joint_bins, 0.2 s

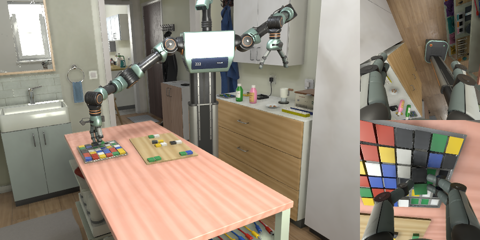R joints 14 55 54 50 -84 122, 393 -678 52, -5 -3 -100, -87 -49 6, 25, tips 0 -21 145, 12 21 147, -12 21 147. L joints 13 121 139 -60 77 -48, 314 325 392, 0 0 -100, 0 -100 0, 126, tips 0 75 145, 12 -74 147, -12 -74 147. Torso joints 820. Base. Camera 1974 -423 564, -96 12 -26, 13 99 -4

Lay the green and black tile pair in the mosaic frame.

131 126 127 124 127 128 22 128 128 128 128 128 128 128 128 128 124 128 125 127 127 126 255 128 128 128 128 128 128 128 128 128 128 137 135 121
